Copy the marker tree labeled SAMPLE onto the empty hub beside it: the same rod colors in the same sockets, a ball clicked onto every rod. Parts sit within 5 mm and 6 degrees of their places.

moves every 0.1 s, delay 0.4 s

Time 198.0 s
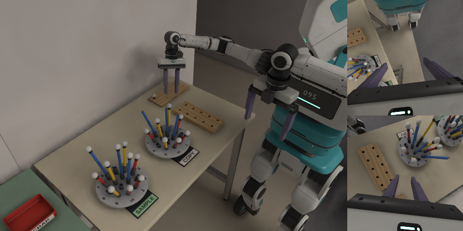C540 R495703532497594467405487472042e565663579 L577659419500600500566500425128e639602378

R504515553511495502500e516500506
R504515553511496502500e514501505
R505516553511496502500e514500505
R505515552511495502500e513501504
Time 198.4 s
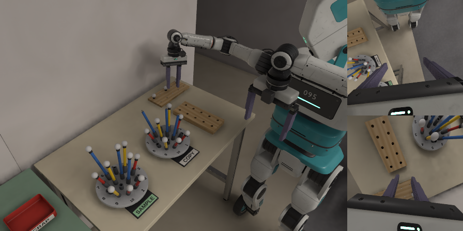C540 R498710555496598481407490464042e571664582 L577659419500600500566500425128e639602378

R505515553510495502500
R504515552510496502500
R504515551511496502500
R504514547510496502500e509501502
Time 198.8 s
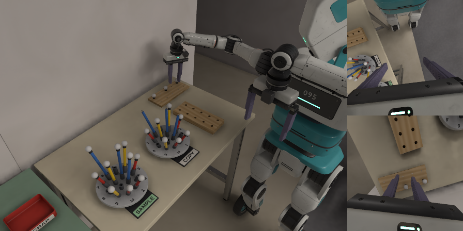C540 R499717578494600497410493456042e577664585 L577659419500600500566500425128e639603378

R503516533507498502500e506504501
R501517517504499501500e503504500
R500511506e500502500
Re501501500
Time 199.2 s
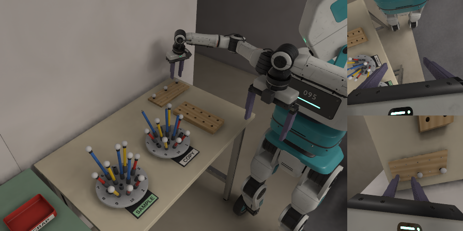C540 R501723601491599511414498449042e582663586 L577659419500600500566500425128e639602378

R500500500
hold
R500501500
R499510499
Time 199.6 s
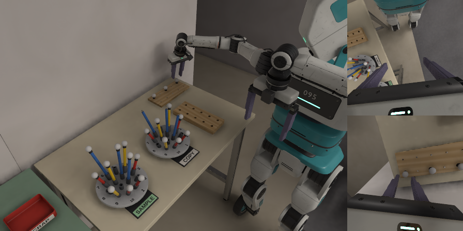C540 R502730611489598517415500447042e583664586 L577659419500600500566500425128e639602378

R500519500
R500521500
R500519500e501508498
R500511500
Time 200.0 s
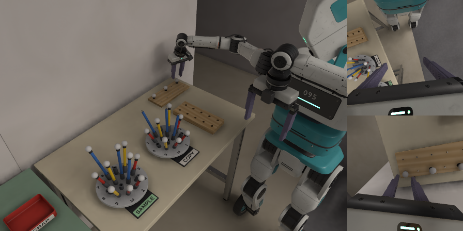C540 R502730611489598518415500447042e584664586 L577659419500600500566500425128e639602378

R500504500
hold
R500500500500500500460
R500500500500500500460
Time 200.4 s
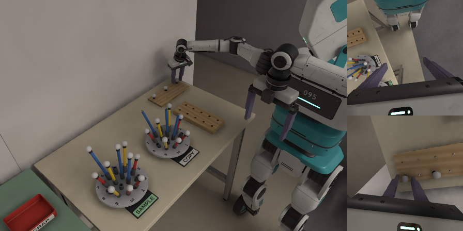C540 R502739611489598518415500447042e583666586 L577659419500600500566500425128e639602378

R500500500500500500460
hold
hold
R500500500500500500474
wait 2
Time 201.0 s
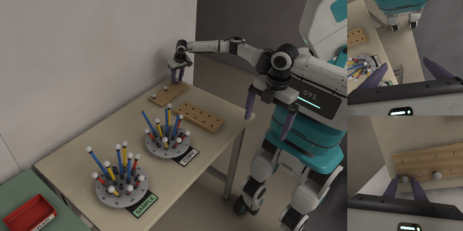C540 R502739611489598518415500447037e583667586 L577659419500600500566500425128e639602378

R500489499
R500477496500499500500
R500473483500497501500
R501474469500496501500e509499502
R501478459501495501500e508502501
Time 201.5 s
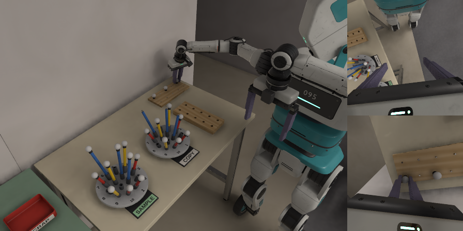C540 R502739611489598518415500447023e583667586 L577659419500600500566500425128e639602378

R500482453500494501500
R500484451500493501500
R501485451500493501500
R500485451500493502500e495501499
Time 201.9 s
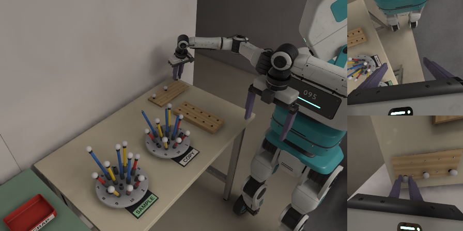C540 R502726599486597518418499442023e587665587 L577659419500600500566500425128e639602378

R500484450499493501500e491502498
R500484450499493501500e488499498
R500484451500493501500e484497497
R501484451500493501500
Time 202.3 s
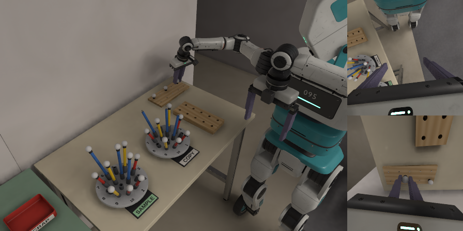C540 R503720581482597518424498435023e587664587 L577659419500600500566500425128e639602378

R500484451500493502500
R500484451500493502500
R500484451500493501500e471493490
R501484451500493501500e469492488
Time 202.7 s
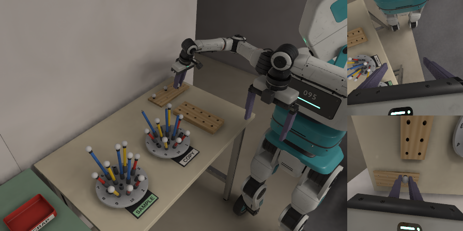C540 R503713559478596516431496427023e582664586 L577659419500600500566500425128e639603378

R501484451500493501500e469490487
R501484451500493502500
R500484451500493502500
R500484451500493501500
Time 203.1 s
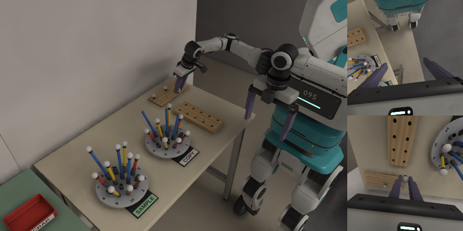C540 R503706537474596514440495421023e571660583 L577659419500600500566500425128e639602378

R500484451500493501500
R501484451500493502500
R501484452500493502500
R501485453500493501500e474481468
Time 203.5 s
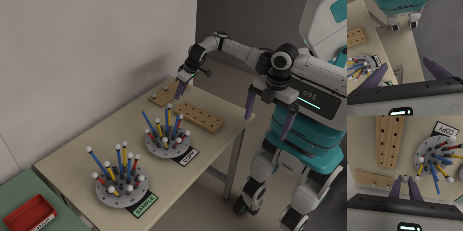C540 R504699516470595512448494415023e557654575 L577659419500600500566500425128e639603379

R500487456499494501500e479480470
R499496468499495502500e486489477
R498506481e492497486
R498507492
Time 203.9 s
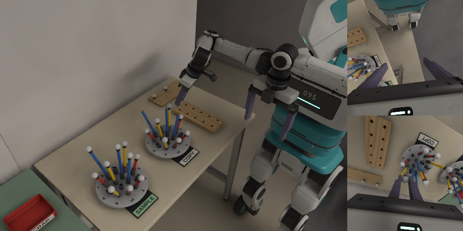C540 R504692495467594509458494410023e542647562 L577659419500600500566500425128e639603379

R499503498500499500500
hold
hold
R501504500
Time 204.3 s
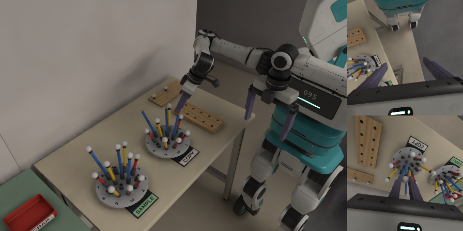C540 R504691482465593507463493407023e535641551 L577659419500600500566500425128e639602378

R501507499
R501507499
R500506499
R499506500
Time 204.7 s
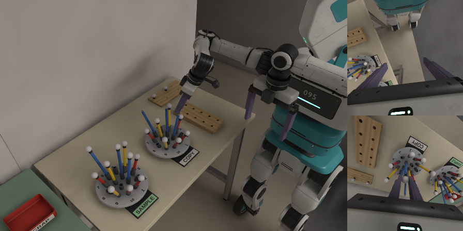C540 R504691482465593507464493407023e535641551 L577659419500600500566500425128e639602378

R499506501
hold
hold
hold
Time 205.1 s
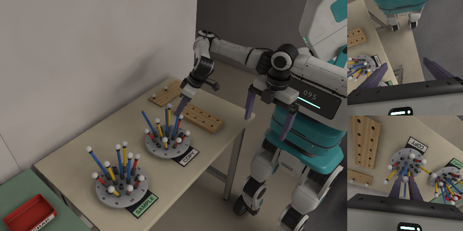C540 R504694482465593507464493407023e535642551 L577659419500600500566500425128e639602378

R499503500
R498507500499500500500
R498509500
R499511501
hold
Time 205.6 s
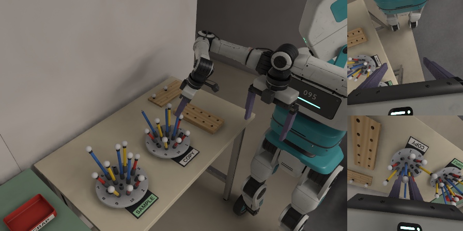C540 R504696482465593507464493407023e535643551 L577659419500600500566500425128e639602378

R498511502
hold
hold
R500506501
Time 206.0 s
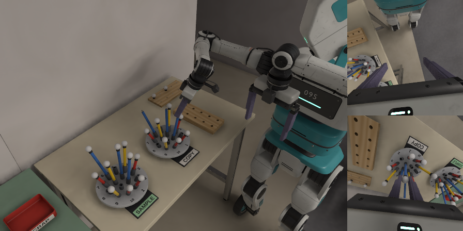C540 R504697482464593506464492407023e535643552 L577659419500600500566500425128e639602378

R500502501501500498519
R500501502
hold
R501500500500500500500
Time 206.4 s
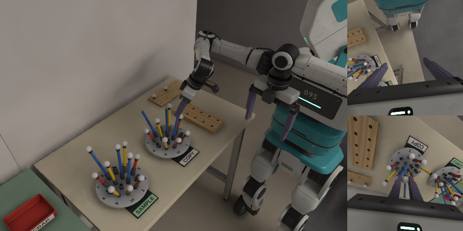C540 R503697482463593506464491407023e536643552 L577659419500600500566500425128e639602378

R500498500
R501489500
R502478501
R498472504
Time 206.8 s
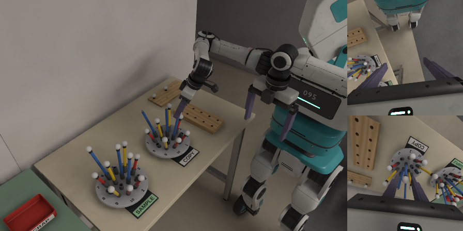C540 R504697482465593506464492407042e535643552 L577659419500600500566500425128e639603378

R490474510501500501500
R475486519502501502500
R461500527502501502500
R455507530502500503500
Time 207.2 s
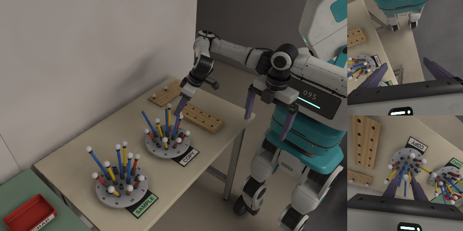C540 R504692482465593506464492407042e535642552 L577659419500600500566500425128e639602378

R455508530503500503500
R455507530503500503500
R456508531502500504500
R458509534502500504500
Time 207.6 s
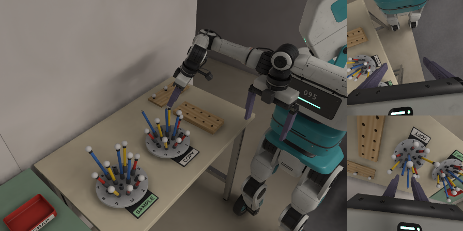C540 R494685490463593508463493407042e537643555 L577659419500600500566500425128e639602378

R463512537503500504500
R471515542503500504500
R479518546502500504500
R489520548502500504500
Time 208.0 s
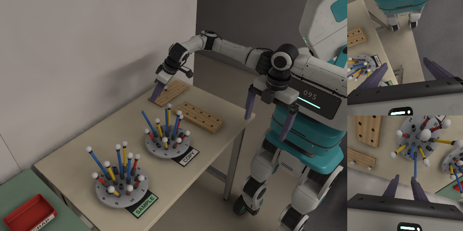C540 R474689503459591511463495407042e539645558 L577659419500600500566500425128e639602378

R497521548502500504500
R504522548503500504500e528513525 Le500500500
R508522548502501503500e529514523
R509523546502500503500e530513521
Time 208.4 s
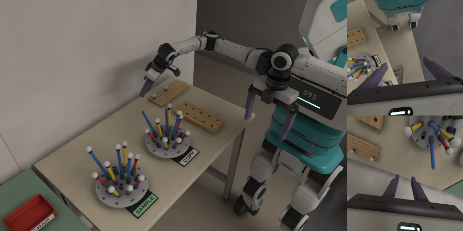C540 R461695521455588514463497407042e544648564 L577659419500600500566500425128e639602378

R510524547502500502500e531512519
R510523547502500502500
R509524545502501503500
R508528538
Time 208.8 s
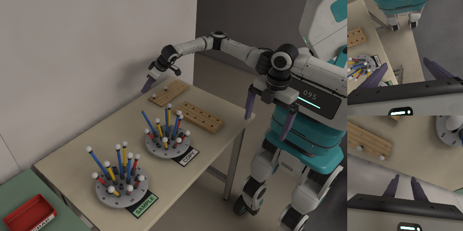C540 R462704542451585517463498407042e555654575 L577659419500600500566500425128e639602378

R506532529501500501500
R504530517501500501500e508504503
R502524508
R500512502
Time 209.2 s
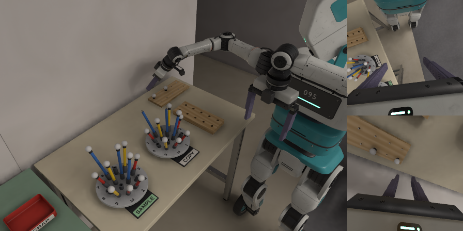C540 R466715562448583520463499407042e569658582 L577659419500600500566500425128e639602378

R500504500
hold
hold
R500510499
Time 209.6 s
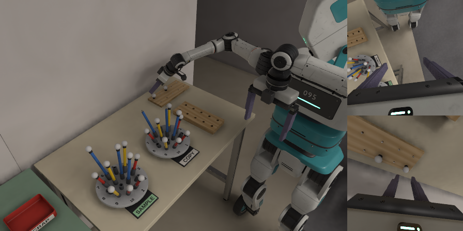C540 R468728571447582521463500407042e573659584 L577659419500600500566500425128e639603378

R500519499
R500522500
R500519501
R500511500e499503499
